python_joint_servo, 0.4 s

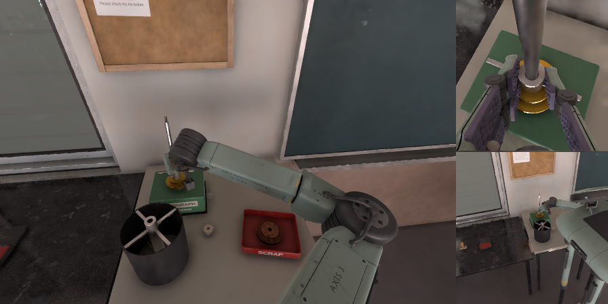R joints 67 87 -81 120 -116 67 -136, 803 -24 156, 66 14 -74, 20 -98 -1, 25. Torso joints 609. Base. Camera 239 -26 614, 77 -24 -59, -30 -95 0
arm.servo_j([1.177, 1.522, -1.407, 2.092, -2.023, 1.172, -2.367])
arm.gripper.move(0.025)
torso.move(0.609)
base.move(0.000, 0.000, 0.000)

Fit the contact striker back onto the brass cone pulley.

arm.servo_j([1.178, 1.520, -1.410, 2.094, -2.027, 1.170, -2.366])
arm.gripper.move(0.046)
